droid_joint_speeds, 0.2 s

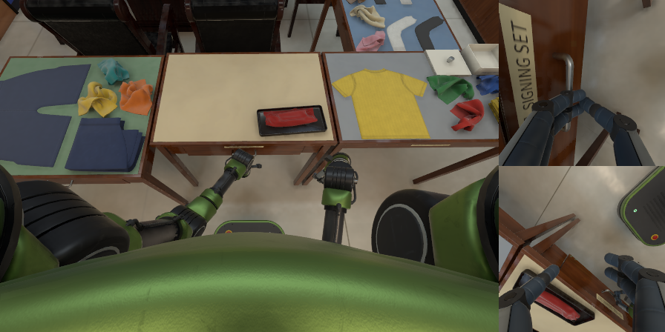R joints 11 -31 131 -20 -52 -143, 371 -301 882, 26 0 -97, -75 64 -20, 66, tips 0 -42 145, 12 41 147, -12 41 147. L joints -31 4 69 -1 -72 31, 495 28 676, 65 1 -76, -76 0 -65, 0, tips 0 5 145, 12 -3 146, -12 -3 146. Torso joints 659. Base. Head 0 69. Camera 87 -1 1638, 36 0 -93, 0 -100 0

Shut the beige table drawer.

[0.00, 0.00, 0.00, 0.00, 0.00, 0.00, 0.48, 0.000, 0.000, 0.000, 0.000, 0.000, 0.000, 0.000, 0.000, 0.000, 0.01, 0.03, -0.03, 0.00, 0.01, -0.01, 1.00, 0.000, 0.000, 0.000, 0.000, 0.000, 0.000, 0.000, 0.000, 0.000, 0.000, 0.000, 0.000, 0.00, 0.00, 0.00]
